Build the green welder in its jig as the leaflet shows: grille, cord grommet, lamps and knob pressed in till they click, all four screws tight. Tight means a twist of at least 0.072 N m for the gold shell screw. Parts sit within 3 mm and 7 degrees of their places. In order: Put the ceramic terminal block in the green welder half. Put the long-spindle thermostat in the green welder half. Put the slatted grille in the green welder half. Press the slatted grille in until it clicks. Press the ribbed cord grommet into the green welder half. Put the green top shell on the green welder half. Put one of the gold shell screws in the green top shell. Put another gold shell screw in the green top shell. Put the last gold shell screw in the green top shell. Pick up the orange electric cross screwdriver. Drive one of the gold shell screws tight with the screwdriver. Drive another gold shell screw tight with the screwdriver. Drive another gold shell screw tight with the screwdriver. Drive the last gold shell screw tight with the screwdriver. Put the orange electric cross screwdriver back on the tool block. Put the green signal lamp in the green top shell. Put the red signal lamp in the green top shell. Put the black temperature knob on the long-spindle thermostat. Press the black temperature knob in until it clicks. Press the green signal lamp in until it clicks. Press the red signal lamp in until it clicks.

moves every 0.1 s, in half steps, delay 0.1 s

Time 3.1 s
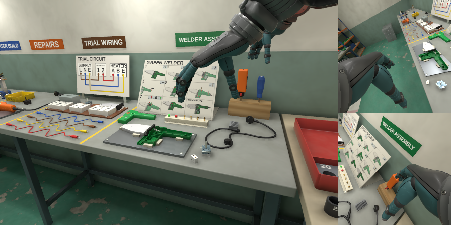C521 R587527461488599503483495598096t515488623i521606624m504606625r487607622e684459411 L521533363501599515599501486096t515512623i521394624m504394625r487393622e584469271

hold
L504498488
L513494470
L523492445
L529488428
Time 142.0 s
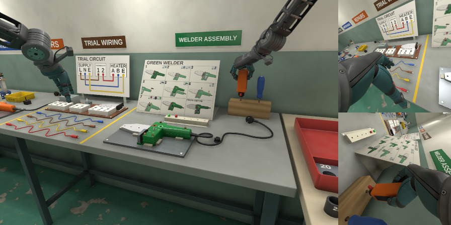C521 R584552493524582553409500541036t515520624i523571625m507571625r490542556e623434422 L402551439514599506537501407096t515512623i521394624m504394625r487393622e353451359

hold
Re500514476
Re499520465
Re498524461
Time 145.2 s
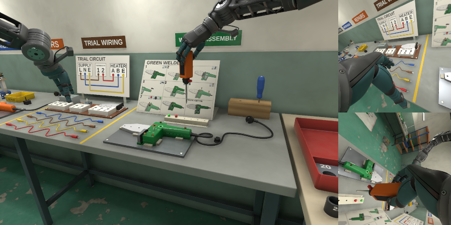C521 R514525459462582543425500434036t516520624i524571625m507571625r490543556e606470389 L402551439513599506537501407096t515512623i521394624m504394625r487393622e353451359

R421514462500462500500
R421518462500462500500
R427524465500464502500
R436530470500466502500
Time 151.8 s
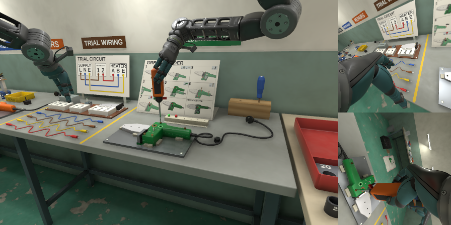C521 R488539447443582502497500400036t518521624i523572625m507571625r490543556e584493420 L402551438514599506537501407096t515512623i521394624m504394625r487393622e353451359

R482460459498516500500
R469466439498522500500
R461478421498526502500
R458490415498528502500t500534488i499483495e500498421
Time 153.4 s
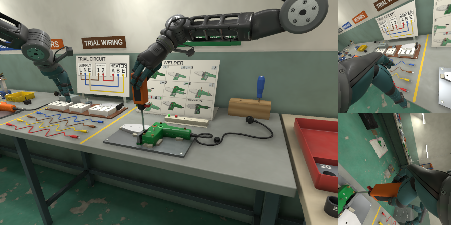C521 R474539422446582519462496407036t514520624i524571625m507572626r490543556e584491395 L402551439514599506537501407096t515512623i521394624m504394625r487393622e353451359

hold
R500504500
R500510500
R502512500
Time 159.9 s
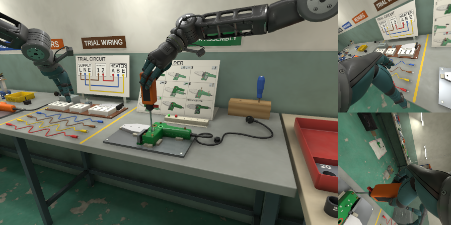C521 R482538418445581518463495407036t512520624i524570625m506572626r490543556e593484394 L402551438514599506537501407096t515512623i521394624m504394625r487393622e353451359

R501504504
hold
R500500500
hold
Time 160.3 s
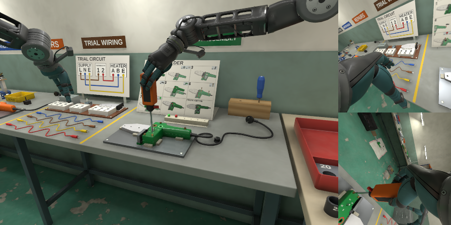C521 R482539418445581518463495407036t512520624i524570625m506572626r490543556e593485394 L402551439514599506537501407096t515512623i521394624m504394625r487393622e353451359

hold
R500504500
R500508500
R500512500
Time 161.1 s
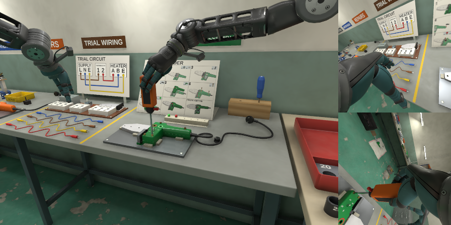C521 R482541418443581517463494407035t510520624i524570625m506572625r490543556e593485394 L402551439514599506537501407096t515512623i521394624m504394625r487393622e353451359

Rt508535488i498485496m500482493
hold
hold
hold
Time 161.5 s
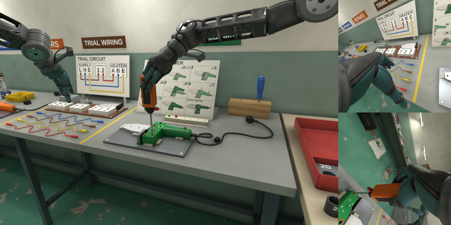C521 R482541418443580517463493407035t510520624i523570625m507572625r490544556e593485394 L402552439514599506537501407096t515512623i521394624m504394625r487393622e353451359

hold
hold
hold
hold
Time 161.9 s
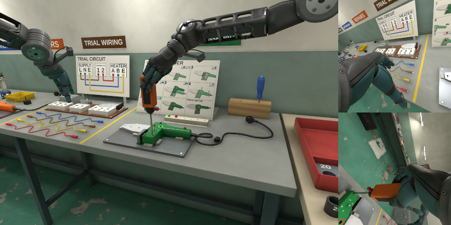C521 R482541418443580517463493407035t510520624i523570625m507572625r490543556e593485394 L402552439514599506537501407096t515512623i521394624m504394625r487393622e353451359

hold
hold
hold
hold
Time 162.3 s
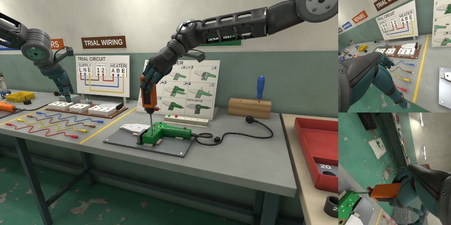C521 R482541418443580517463494407035t510520624i523570625m507572625r490543556e593485394 L402551439514599506537501407096t515512623i521394624m504394625r487393622e353451359

hold
hold
hold
hold
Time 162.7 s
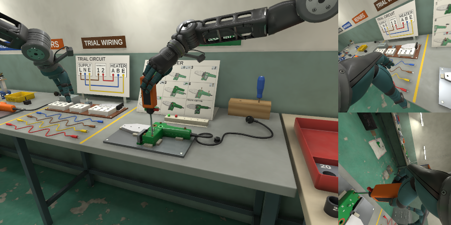C521 R482542418443580517463494407035t510520624i523570625m507572625r490543556e593485394 L402551439514599506537501407096t515512623i521394624m504394625r487393622e353451359

hold
hold
hold
hold
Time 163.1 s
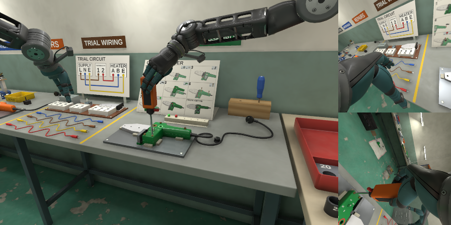C521 R482542418443581517463494407035t509520624i523570625m507572625r490543556e593485394 L402551439514599506537501407096t515512623i521394624m504394625r487393622e353451359

hold
hold
Rt512535489
hold
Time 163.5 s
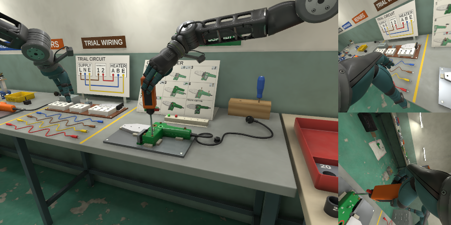C521 R482542417443580515465493407035t506520624i524568624m508572625r490543556e593485395 L402551438514599506537501407096t515512623i521394624m504394625r487393622e353451359

hold
R501508506505498497500t514536488i498488497
R501502508505492497500
R499498508503490496500
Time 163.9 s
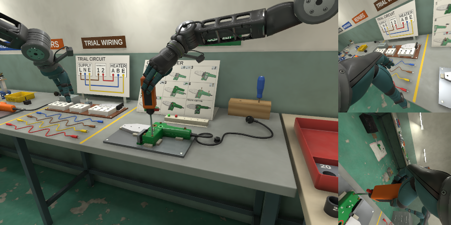C521 R482542418442581514468493406035t508520624i524568624m508572625r490543556e592486396 L402551438513599506537501407096t515512623i521394624m504394625r487393622e353451359

R499498508503490496500
R499498506502488498500
R501498506502488500500
R501496504502488500500t510536488i498485496
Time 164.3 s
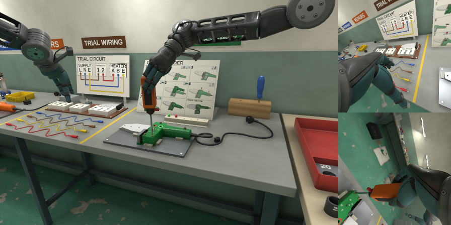C521 R482541418442581509477494403036t512520624i524570625m508572625r490543556e590488400 L402551438513599506537501407096t515512623i521394624m504394625r487393622e353451359

R499496504500486500500
R500494502500484500500
R499492504500482500500
R500492500498484500500t504535488m498483494
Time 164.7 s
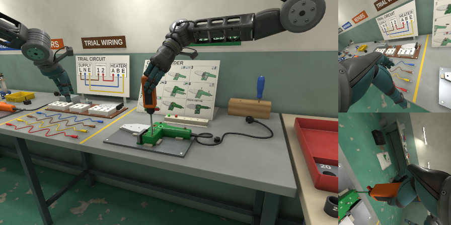C521 R482541419442581503489496401036t516520624i524571625m508571625r490543556e589490404 L402551439513599506537501407096t515512623i521394624m504394625r487393622e353451359

R500492500498488500500
hold
R500498502500498500500t501535488i498483495
hold
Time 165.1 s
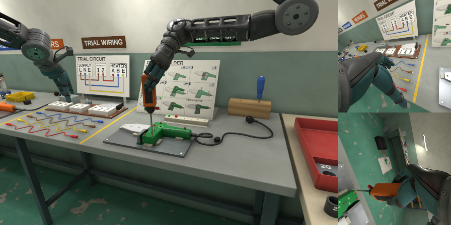C521 R482540419442581498496495400036t517520624i524571625m507571625r490543556e587491407 L402551439514599506537501407096t515512623i521394624m504394625r487393622e353451359

hold
R510480503500504500500t501535488e510492489
R521462505500510500500
R547456511500516500500t500535488
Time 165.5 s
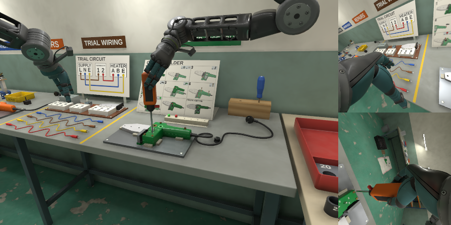C521 R483537420442581499494495400036t515520624i524571625m507571625r490543556e587491407 L401551439513599506537501407096t515512623i521394624m504394625r487393622e353451359

R572464521500522500500
R591476526498526502500
R595490529498526502500
R589508528500524500500
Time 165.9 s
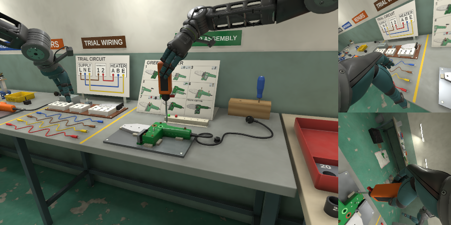C521 R499531424442581508478494403036t512520624i524570625m507572625r490543556e602478404 L402551439514599506537501407096t515512623i521394624m504394625r487393622e353451359

R575522524500522500500
R551532514500518500500
R525534506500512500500
R508522501
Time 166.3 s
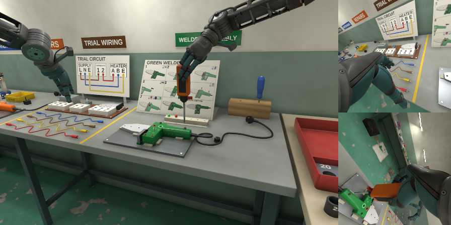C521 R512536429444581516464494407036t512520624i524570625m507572626r490543556e614461403 L402551439514599506537501407096t515512623i521394624m504394625r487393622e353451359

hold
Rt502534489i498484496
hold
R500500500
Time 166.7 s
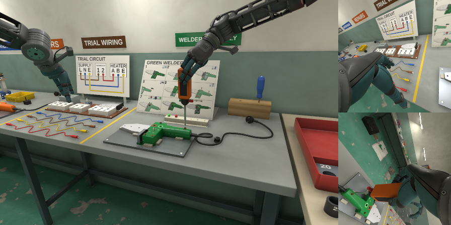C521 R513538429444581517463494407036t512520624i524570625m507572626r490543556e614461402 L402551439514599506537501407096t515512623i521394624m504394625r487393622e353451359

R499502504502500500500
R499504506
R499504504
hold
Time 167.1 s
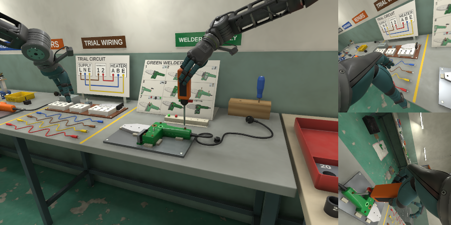C521 R513538430444581518463494407036t511520624i524570625m507572626r490543556e614462402 L402551439514599506537501407096t515512623i521394624m504394625r487393622e353451359

hold
hold
R503498496
R503498494
R503498494
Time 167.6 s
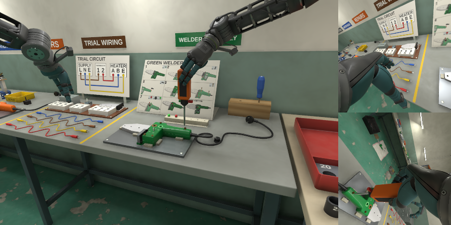C521 R513539429444581517463494407036t511520624i524570625m507572626r490543556e614462402 L402551439514599506537501407096t515512623i521394624m504394625r487393622e353451359

hold
hold
hold
R500504502
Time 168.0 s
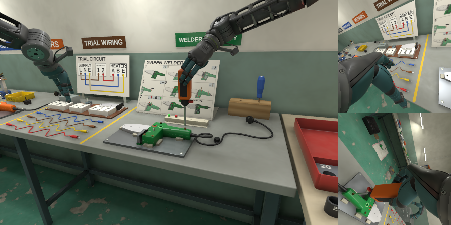C521 R513539429444581517463494407036t511520624i524570625m507572626r490543556e614461402 L402551439514599506537501407096t515512623i521394624m504394625r487393622e353451359

R500508502
R500512500
R502512500t502534489
R502514500e491512491
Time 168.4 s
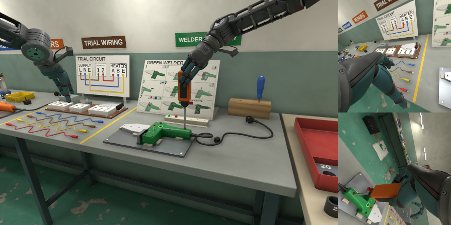C521 R513540429444581517463494407036t511520624i524570625m507572626r490543556e613462401 L402551439513599506537501407096t515512623i521394624m504394625r487393622e353451359

R502518500
R502518500
Rt509534489
R504518503
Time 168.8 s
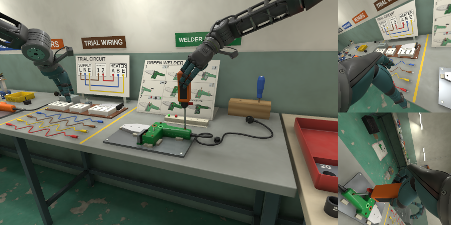C521 R513541428443580517463493407035t508521624i523570625m507572626r490544557e613464400 L402551439514599506537501407096t515512623i521394624m504394625r487393622e353451359

hold
hold
hold
hold
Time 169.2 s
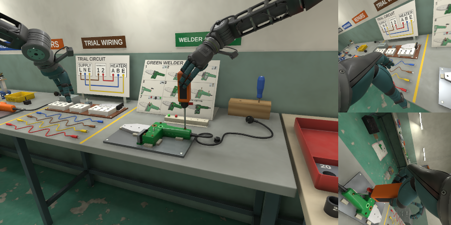C521 R513541428443580517463493407035t509521624i523570625m507572625r490544556e613464400 L402552439514599506537501407096t515512623i521394624m504394625r487393622e353451359

hold
hold
hold
hold
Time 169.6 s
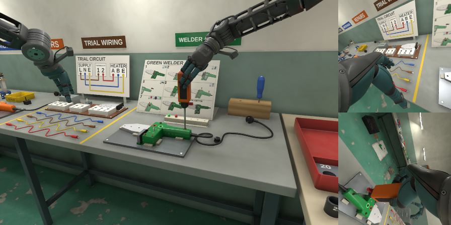C521 R513541428443580517463493407035t509521624i523570625m507572625r490544556e612464400 L402552439514599506537501407096t515512623i521394624m504394625r487393622e353451359

hold
hold
hold
hold
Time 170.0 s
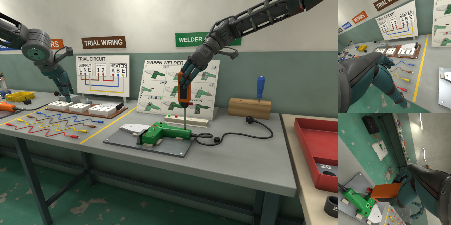C521 R513541428443580517463493407035t509521624i523570625m507572625r490544556e612464400 L402552439514599506537501407096t515512623i521394624m504394625r487393622e353451359

hold
hold
hold
hold
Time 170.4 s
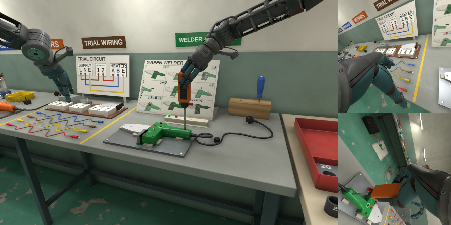C521 R513541429443580517463493407035t509521624i523570625m507572625r490543556e612464400 L402551439514599506537501407096t515512623i521394624m504394625r487393622e353451359

hold
hold
hold
hold
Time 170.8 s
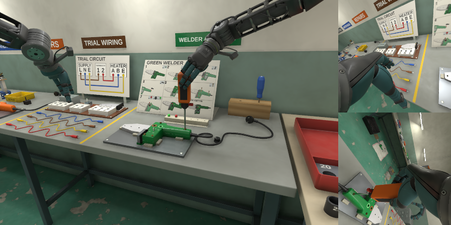C521 R513542428443580517464493407035t508520624i524569625m507572625r490543556e612464400 L402551439514599506537501407096t515512623i521394624m504394625r487393622e353451359

R504510503t511535489i498486496
hold
hold
R503506505503498496500t514536489i498488497m498482494
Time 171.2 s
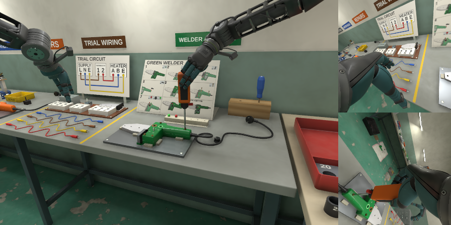C521 R513542428442580515465493407035t506520624i524568625m508572625r490543556e612464400 L402551439513599506537501407096t515512623i521394624m504394625r487393622e353451359

R503500507505492497500
R503498507504490499500
R501498506502488498500t514537488
R501496506502488498500
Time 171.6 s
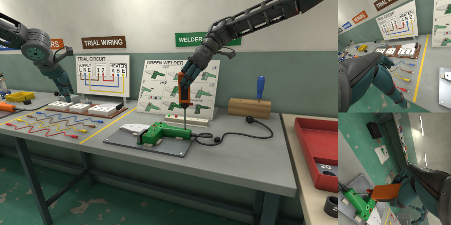C521 R513542429442581512471494404035t508520624i523569625m507572625r490543556e611466402 L401551438513599506537501407096t515512623i521394624m504394625r487393622e353451359

R501496504502488500500
R502496502500488500500
R501496504500486500500t509536488i498485496
R499494504500484500500
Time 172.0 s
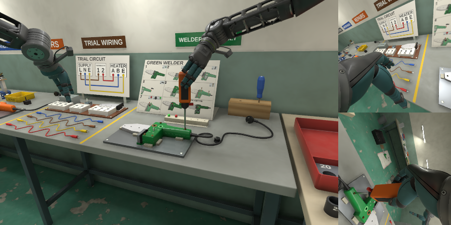C521 R513541429442581506482495402036t512520624i524570625m507572625r490543556e610468405 L402551438513599506537501407096t515512623i521394624m504394625r487393622e353451359

R500492502498482500500
R500490502498484500500t505535488i498484495
R502492500498488500500
R502496500500494500500t501535488m499484494
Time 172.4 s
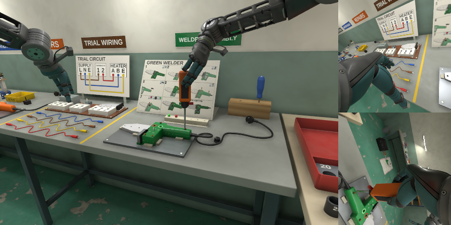C521 R513540430441581499494494400036t516520625i523571626m506571626r490543556e608471408 L402551439513599506537501407096t515512623i521394624m504394625r487393622e353451359

R500500502500498500500
R500500500t500535488
hold
R502496500
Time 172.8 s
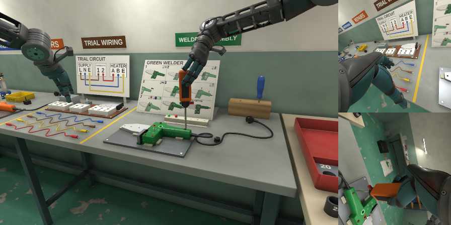C521 R513540430442581497497494400036t515520624i523571625m506571626r490543556e608472409 L402551439514599506537501407096t515512623i521394624m504394625r487393622e353451359

R505482505500508500500t500535488
R511468510500516500500
R524462518500524500500
R534464527500532500500
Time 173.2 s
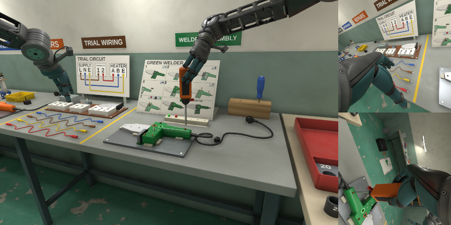C521 R514536431442581500491494401036t512521624i523571625m506572626r490543556e610469409 L402551439514599506537501407096t515512623i521394624m504394625r487393622e353451359

R545468535500538500500
R549474538500538502500e540406504
R545480535500534502500e531412509
R538484532500530500500e523418522
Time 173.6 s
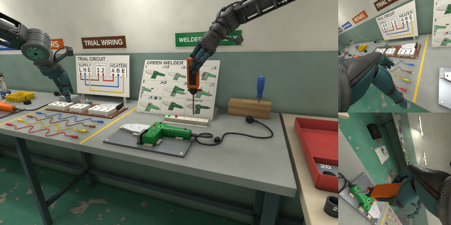C521 R523530438443581515467494406036t511521624i523571625m506572626r490543556e619451409 L402551439514599506537501407096t515512623i521394624m504394625r487393622e353451359

R535486534500528500500t502534488m500482493e515444496
R541486539500532500500e498490431
R549488540500538500500e482524382
R552488542500540500500e467540374
